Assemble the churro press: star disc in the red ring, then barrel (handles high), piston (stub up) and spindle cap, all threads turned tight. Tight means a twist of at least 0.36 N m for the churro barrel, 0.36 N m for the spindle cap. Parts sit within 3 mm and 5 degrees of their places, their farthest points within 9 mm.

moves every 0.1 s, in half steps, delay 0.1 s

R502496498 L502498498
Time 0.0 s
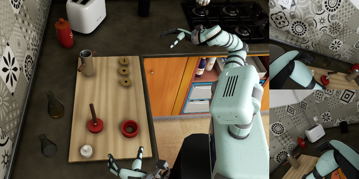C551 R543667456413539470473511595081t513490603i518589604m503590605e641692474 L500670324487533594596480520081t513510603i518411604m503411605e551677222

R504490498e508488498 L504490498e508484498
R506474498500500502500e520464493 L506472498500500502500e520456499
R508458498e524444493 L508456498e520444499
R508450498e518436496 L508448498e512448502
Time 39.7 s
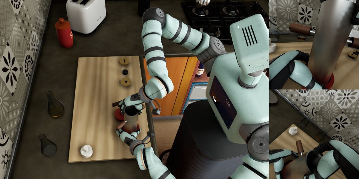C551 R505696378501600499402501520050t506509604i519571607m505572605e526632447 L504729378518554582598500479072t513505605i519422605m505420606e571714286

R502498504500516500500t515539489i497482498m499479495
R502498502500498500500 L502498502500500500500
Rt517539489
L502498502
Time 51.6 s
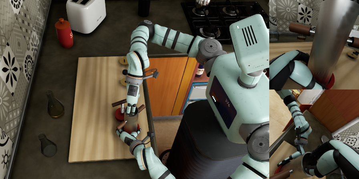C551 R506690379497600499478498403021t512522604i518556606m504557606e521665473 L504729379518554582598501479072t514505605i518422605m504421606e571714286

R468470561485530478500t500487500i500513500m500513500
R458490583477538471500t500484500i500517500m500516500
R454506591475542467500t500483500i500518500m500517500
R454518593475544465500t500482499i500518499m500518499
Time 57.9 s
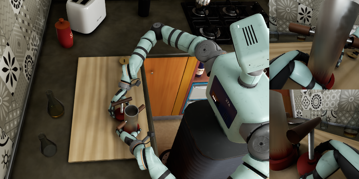C551 R494730399529572437409500458067t513500604i518580606m503579605e540687500 L504729379518554582598501479072t513506605i518422605m503421606e571714286

Rt502534497i499481502m500494500
Rt502533495i499482500m500489499
Rt502531496i499483500
Rm501488499 Lt499459499i500530497m500516499
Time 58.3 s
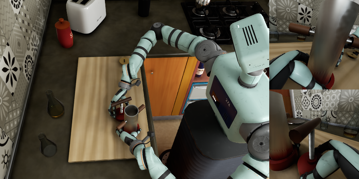C551 R494730399529572437409500458064t513504605i518580607m503580605e540687500 L504729379518554582598501479072t513506605i518422605m503421606e571714286

Rm501487499
R502498498
hold
R502494500
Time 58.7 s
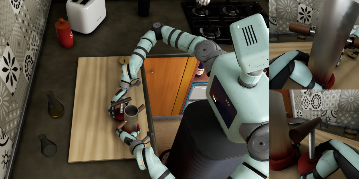C551 R494730399529572437409500458063t513504605i518580606m503580605e540687500 L504729379518554582598500479072t513505605i519422606m504421606e571714286

R500474504500498500500
R496450508500496500500
R496424506500486500500
R496402502500474500500
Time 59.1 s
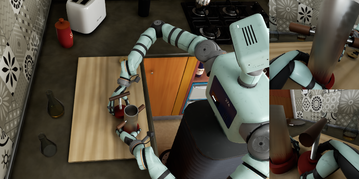C551 R494723401531572438410500456063t513504605i518579606m503580605e540684500 L504729379518554582598500479072t513505605i519422606m504421606e571714286

R498394500500468500500
R500394496498466500500
R502394494498466500500
R504398490500464500500
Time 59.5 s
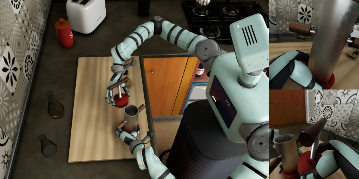C551 R493701401545572447424500436063t513504605i518579606m503580605e537677498 L504729379518554582598500479072t513505605i519422606m504421606e571714286

R515412466500460500500
R528432441500458500500 Lt501459499
R538460421500460500500
R542484417500466500500
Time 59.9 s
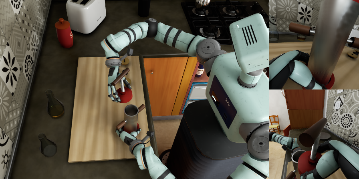C551 R498684392559572463447500415063t513504605i518579606m503580605e528673487 L504729379518554582598500479072t513505605i519422606m504421606e571714286

R536500433498474500500
R523506457498482500500
R513502480500492500500
R504498496500498500500
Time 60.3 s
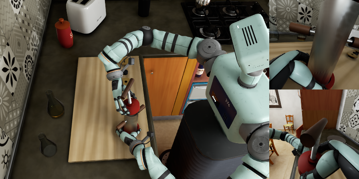C551 R504685380565572474463500407063t513504605i518579606m503580605e521674474 L504729379518554582598500479072t513505605i519422606m504421606e571714286

hold
hold
R506506500506500514500t500529496i498483501m501487499
R510516500511500524500
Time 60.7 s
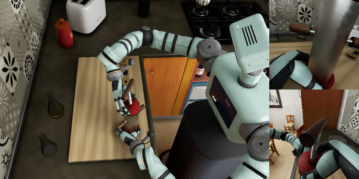C551 R504685380564573475464500407063t513504605i518579606m503580605e520675473 L504729379518554582598500479072t513505605i519422606m504421606e571714286

R508516500508500518500
R504512498504500508500
R502512500
R502512500500502502500
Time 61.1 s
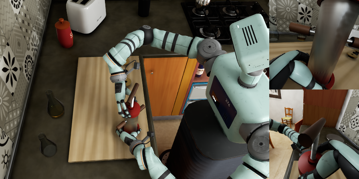C551 R505689380555581479464501407063t512504605i517580606m503581605e521673474 L504729379518554582598500479072t513506605i519422606m504421606e571714286

R502508500500510500500
R502502502500520500500
R502502502500528500500e511488528 Lt502459499
R502502502500534500500
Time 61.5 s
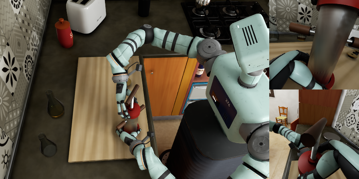C551 R505691380552581473454501411063t512504605i518579606m503580605e522674476 L504729379518554582598500478072t513506605i519422606m504421606e571714286

R502502502500536500500
R502500502500538500500
R502500502500538500500
R502500500500538500500
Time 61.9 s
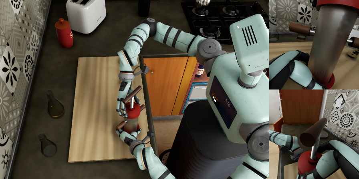C551 R505691380543581460431500427063t513504605i518579606m504580605e525669483 L504729379518554582598500478072t514506605i519422606m504421606e571714286

R502500502500538500500
R502502502500536500500
R502502500500536500500
R502500500502534500500
